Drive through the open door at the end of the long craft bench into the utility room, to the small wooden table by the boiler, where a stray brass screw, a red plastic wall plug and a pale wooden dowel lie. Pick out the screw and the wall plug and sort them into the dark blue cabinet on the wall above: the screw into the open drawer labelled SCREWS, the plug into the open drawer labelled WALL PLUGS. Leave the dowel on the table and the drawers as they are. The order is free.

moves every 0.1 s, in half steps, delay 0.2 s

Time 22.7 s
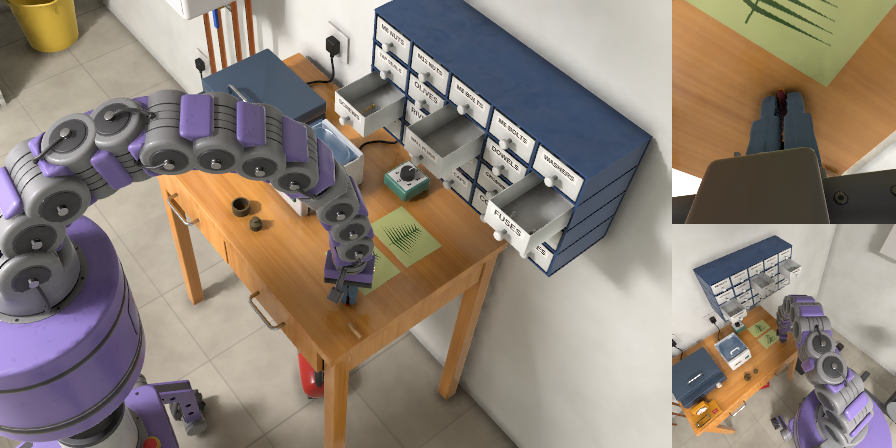C552 R510847470500600500599500485005e485729463

R497490500
R497482500
R499468498500500500509
R499458498
R499452498500500500500
R499452498
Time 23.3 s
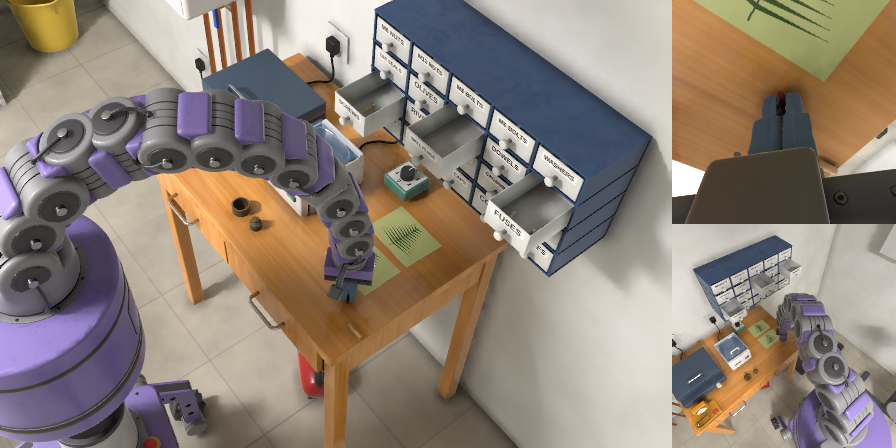C552 R510843470500600500599500485005e484724461

R500462500
R499476498
R499488498
hold
hold
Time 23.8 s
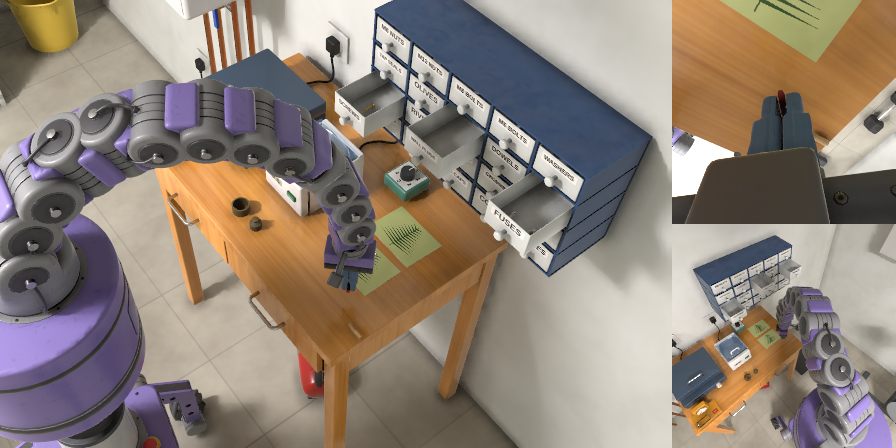C552 R510834470500600500599500485006e483717460

hold
R501484502502502499500
R502468503502506499500
R505446504504510499500
R507430507507512500500
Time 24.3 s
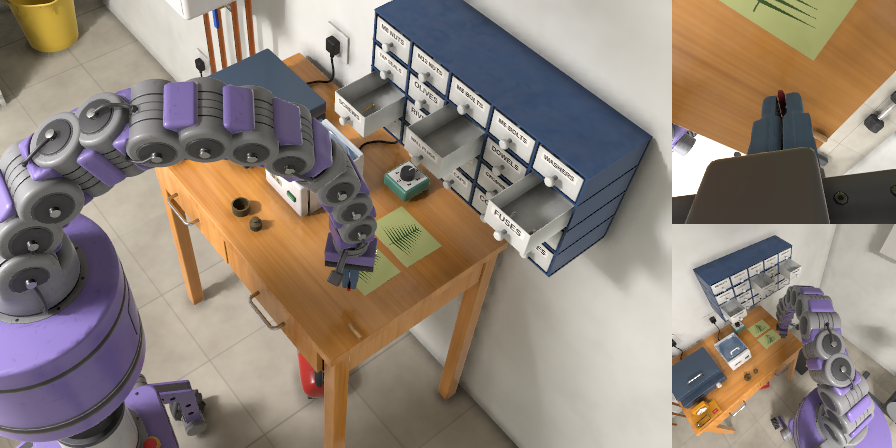C552 R511831471500600501599500483006e483714459

R510412507507516500500
R510402507507518500500
R511394509509520499500
R514392510509520499500
R517390510509520499500
